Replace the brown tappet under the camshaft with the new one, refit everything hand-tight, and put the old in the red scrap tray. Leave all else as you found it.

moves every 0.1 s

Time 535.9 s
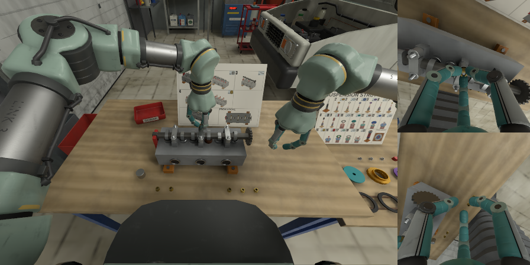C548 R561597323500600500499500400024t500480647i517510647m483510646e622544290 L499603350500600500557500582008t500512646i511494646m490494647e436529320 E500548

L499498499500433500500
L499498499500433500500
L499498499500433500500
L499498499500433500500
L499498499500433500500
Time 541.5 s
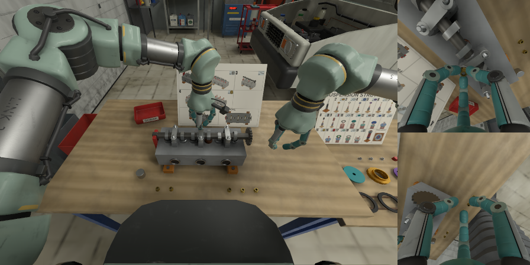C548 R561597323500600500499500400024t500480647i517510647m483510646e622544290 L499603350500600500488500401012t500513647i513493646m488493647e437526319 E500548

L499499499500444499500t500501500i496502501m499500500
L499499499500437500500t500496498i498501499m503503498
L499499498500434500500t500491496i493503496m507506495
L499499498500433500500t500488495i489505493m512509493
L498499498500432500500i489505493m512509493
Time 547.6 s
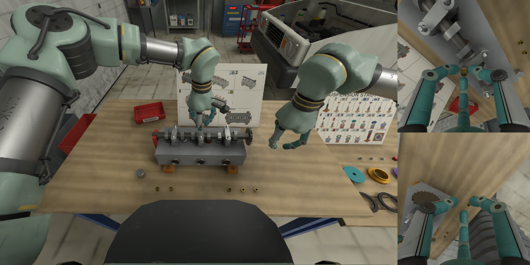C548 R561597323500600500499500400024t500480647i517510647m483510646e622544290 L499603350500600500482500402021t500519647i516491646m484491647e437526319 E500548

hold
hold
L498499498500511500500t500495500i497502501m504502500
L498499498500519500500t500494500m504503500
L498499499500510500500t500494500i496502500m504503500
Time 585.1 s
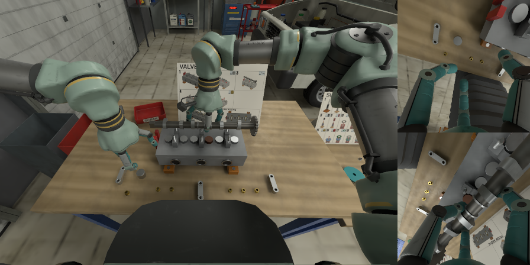C548 R504599340500599485495515599055t500498645i557533647m469523648e568531320 L447599310500600500569500573065t500576646i519489647m480489646e383521292 E500548

L485489503
hold
hold
hold
R501492499502500500500
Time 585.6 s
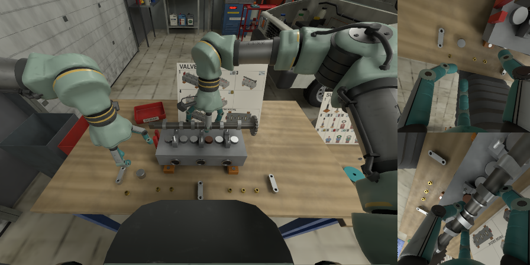C548 R504599340500599485496515599054t500497645i557530646m470522647e568531320 L444598311500600500571500570065t500576646i519489647m480489646e379521288 E500548

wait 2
R501492498
hold
R502492498 L502498498
R502492497 L503498497
hold
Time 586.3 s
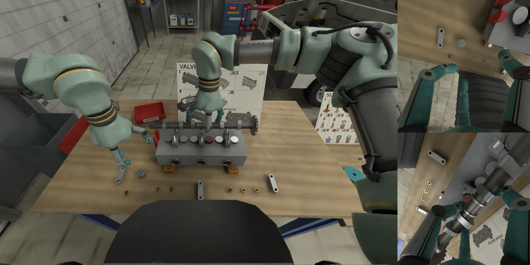C548 R504599340500599486495514599054t500497645i557530646m470522647e568531319 L444598311500600500571500570065t500576646i519489647m480489646e380521288 E500548

L502498497
L501498498
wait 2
Lt500476501i512494499m489493500
Lt500458502
Lt500466503i510494500
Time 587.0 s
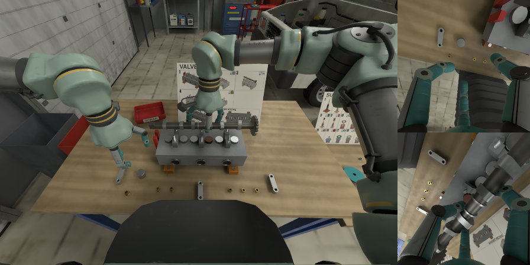C548 R504599339500599486495514599054t500497645i557530646m470522647e569531319 L444598311500600500571500570061t500554648i527485646m473484647e380521288 E500548

Lt500463494i504497500
Lt500466490
Lt500468488
Lt500474489
Lt500477489
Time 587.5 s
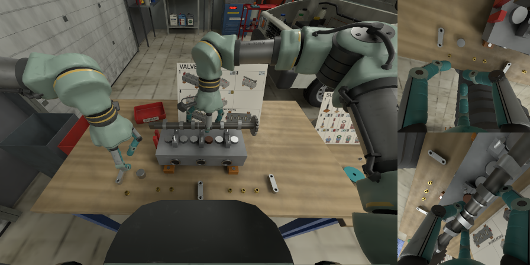C548 R504599339500599486495514599054t500497645i557530646m470522647e569531320 L444598311500600500571500570033t500503637i531482646m469482646e380521288 E500548

Lt500482490
hold
hold
hold
Lt500499498
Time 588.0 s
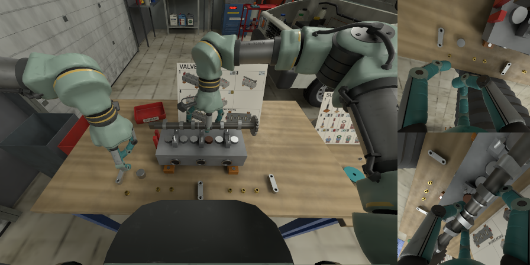C548 R504599339500599486495514599054t500497645i557530646m470522647e569531320 L444598311500600500571500570042t500484627i531482646m469482646e380521288 E500548

R502492498 Lt500498495
R506490496
R511488493
R519485489 Lt500500498
R527483484 L503498498500501500500t500500499
R536482479 L509498501500503500500
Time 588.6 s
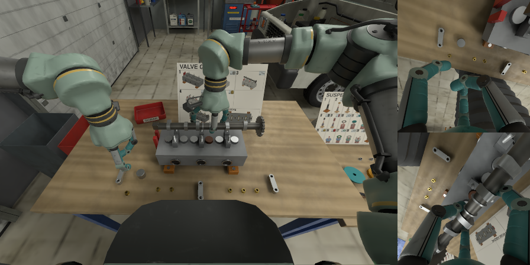C548 R509597336500599487495513599054t500497645i557530646m470522647e575529318 L444598311500600500571500570043t500483622i531482646m469482646e380521288 E500548

R542483475 L518498506500506500500
R547485474 L532496513501511500500t500500501
R548487473 L545493519501515500500e544489532
R549490473 L554490524501518500500t500501501
R549492472500500500500 L558489525500519500500t500501501
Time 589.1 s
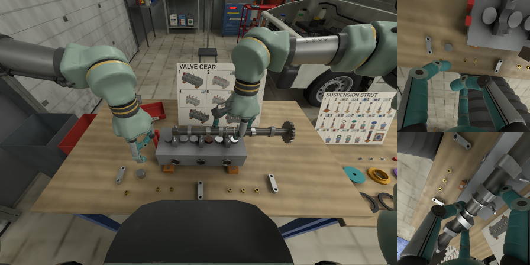C548 R528593326500599487495513599054t500496645i557530646m470522647e594527309 L458596318500600500582500557043t500483623i531482646m469482646e393517299 E500548

R549493472 L559488525500519500500t500501502
R547493472 L559488525500519500500
R546493472 L558490526500519499500t500500501
R545493473 L558493526501519499500t500499498
R541493475 L558499526501520499500t500499497
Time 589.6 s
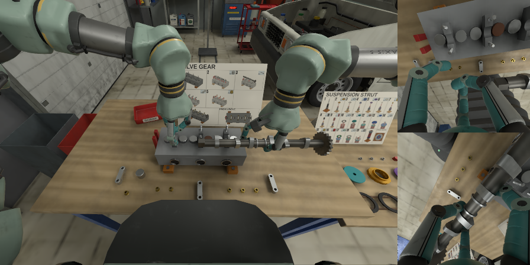C548 R549593315499599486496514599054t500496645i557529646m470522647e613529294 L483592330500600499595501531043t500484624i531482646m469482646e417515311 E500548

R534493479 L557506526501520499500
R525492484 L553513524501519499500
R517492489 L548519522501518499500
R508491493 L536519517501514500500
L525516512501510500500
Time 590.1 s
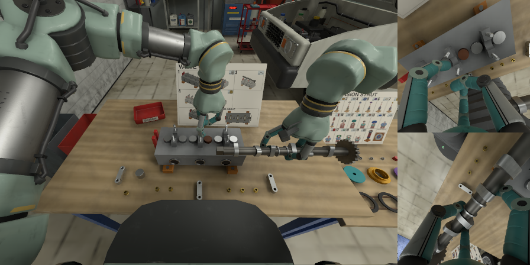C548 R561593309499599486496514599054t500496645i557529646m470522647e622531284 L506598341500600500600500504043t500483622i531482646m469482646e441521317 E500548

R498492498 L512509505
L504503501501503499500t500500501
L500500498500501499500
Lt500500501
Lt500501501
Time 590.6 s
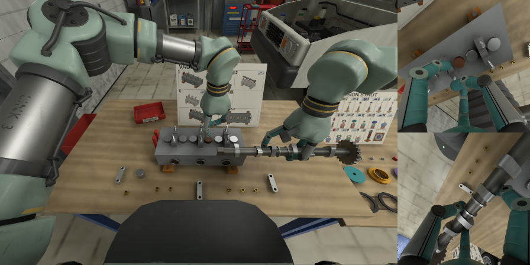C548 R561593308500599486495514599054t500496645i557529646m470522647e623531284 L509600343500600500600500499043t500483623i531482646m469482646e445524318 E500548

Lt500501502
Lt500501502
R498492499 L497498498t500500501
R496492500 L495498498t500499498
Lt500499497
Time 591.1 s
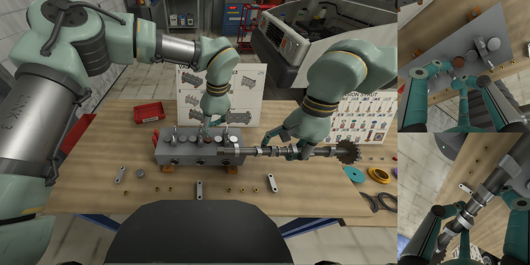C548 R560593309500599486496514599054t500496645i557529646m470522647e622530284 L509600343500600500600500499043t500483623i531482646m469482646e444524318 E500548

hold
hold
hold
L499505498t500501498
L498511498t500500498
L498519498t500500498
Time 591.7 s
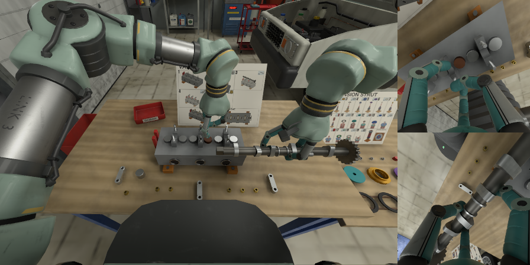C548 R560593309500599486495514599054t500496645i557529646m470522647e622530284 L509602343500600500600500499043t500483620i531482646m469482646e444525319 E500548

L498521499
L498523499
L498523498
L498521498t500500501
L499518498
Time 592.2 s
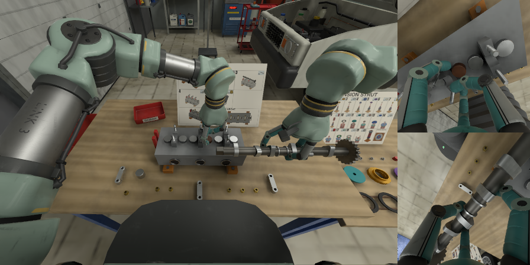C548 R560593309500599486495514599054t500496645i557529646m470522647e622530284 L509612343500600500600500499043t500483619i531482646m469482646e445531321 E500548

L499511498t500500502
Lt500500501
Lt500500498
Lt500500498
hold
Lt500500499i494504501m507504501
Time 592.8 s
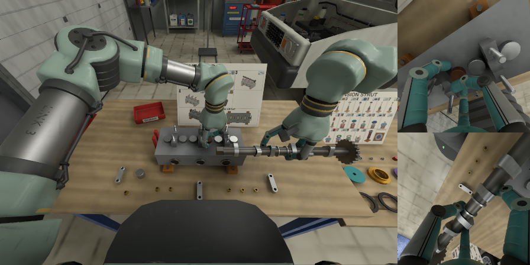C548 R560593309500599486495514599054t500496645i557529646m470522647e622530284 L509616343500600500600500499043t500483619i531482646m469482646e445533321 E500548

Lt500500499i495503502m505503502
Li495503502m505503502
Li494503501m506504501
Li495503501m505503501
Lt500500501i495503501m505504501
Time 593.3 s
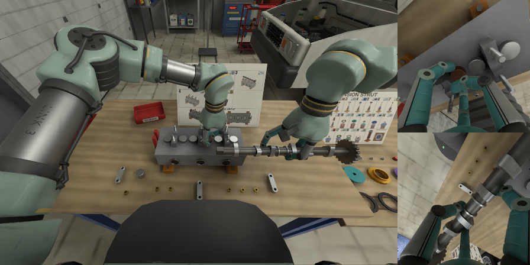C548 R560593309500599486496514599054t500496645i557529646m470522647e622530284 L509615343500600500600500499032t500483618i523486649m477486649e445533321 E500548

Li495503501m506504500
Lt500500501i494504499m507504499
Lt500500501i494503499m506503499
Lt500500502m505501499
hold
Lt500500502
Lt500501502i495503499
Lt500501503
L499500498t500501503
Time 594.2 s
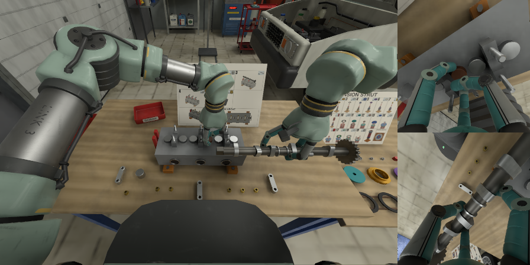C548 R560593309500599486495514599054t500496645i557529646m470522647e622530284 L509615343500600500600500499029t500483623i522488650m478489650e445533321 E500548

L499497498
L499494498
L499491498
L499488498t500499498
L499486497i495501499
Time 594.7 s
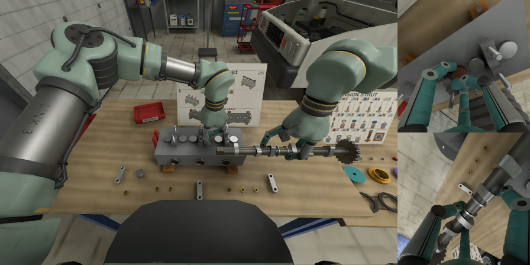C548 R560593309500599486496514599054t500496645i557529646m470522647e622530284 L509613343500600500600500499028t500483624i522489650m478489650e445531321 E500548

L498485497t500500498
L498482498
L498479499t500501499
L499480499t500501499
L499483498
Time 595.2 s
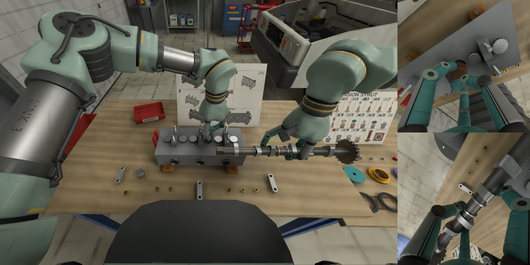C548 R560593309500599486495514599054t500496645i557529646m470522647e622530284 L509606343500600500600500499028t500484622i522489651m478489650e444527319 E500548

hold
L498494498
hold
hold
hold
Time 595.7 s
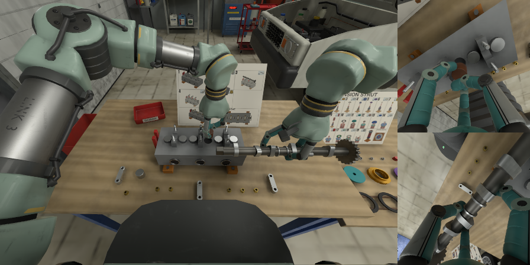C548 R560593309500599486495514599054t500496645i557529646m470522647e622530284 L509604343500600500600500499028t500484621i522489651m478489650e444526319 E500548

L499490498
L498481498
L492468497
L481461496
L462460495
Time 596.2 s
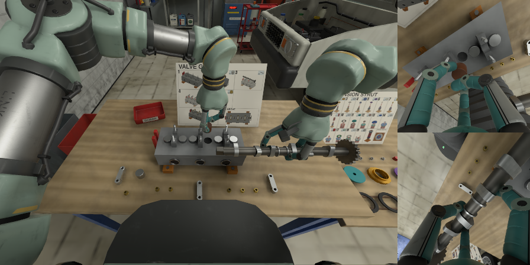C548 R560593309500599486495514599054t500496645i557529646m470522647e622530284 L505594342500600500600500499028t500484621i522489651m478489650e441520317 E500548

R498492498 L443465494501500500500
L427475494
L420486493
L417498493
L418508493500500500500e434505477
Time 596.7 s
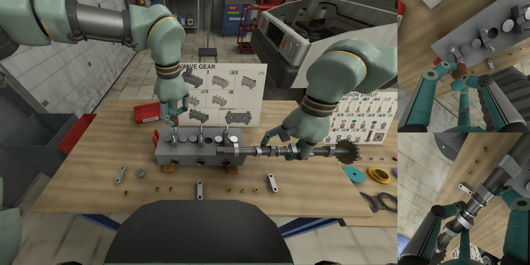C548 R560593309500599486495514599054t500496645i557529646m470522647e623530284 L474587340501600501600499499028t500484621i522489651m478489650e415514309 E500548

L421518493e437511476
L424528493
L429539493501500500500
L435548494
L445558494
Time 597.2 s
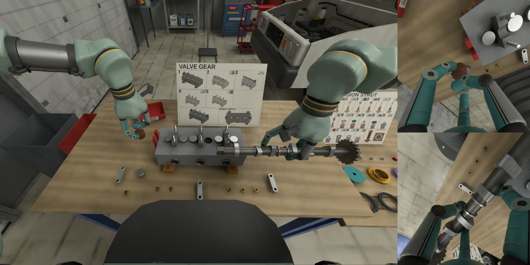C548 R561593309500599486496514599054t500496645i557529646m470522647e623531284 L446600338501600502600499499028t500484621i522489651m478489650e389522299 E500548

L455565495
L468567496
L479564497
L489552498501500500500
L495539498
